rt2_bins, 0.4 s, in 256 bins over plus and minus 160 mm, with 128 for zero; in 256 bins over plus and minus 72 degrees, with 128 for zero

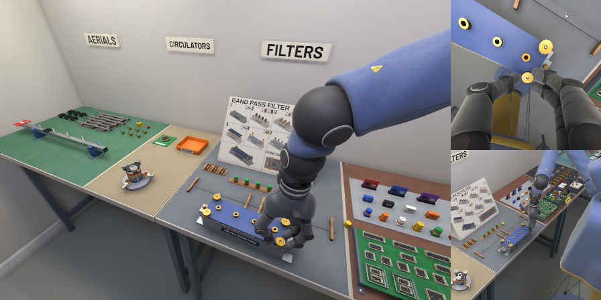R 464 -13 94, 0 0 -100, 30 -95 -1, 21, tips 0 -22 177, 15 21 178, -15 21 178. Camera 139 25 577, 78 27 -57, 32 -95 0

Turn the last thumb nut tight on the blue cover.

0 127 127 127 127 127 201 221 128 128 128 128 128 128 128 128 128
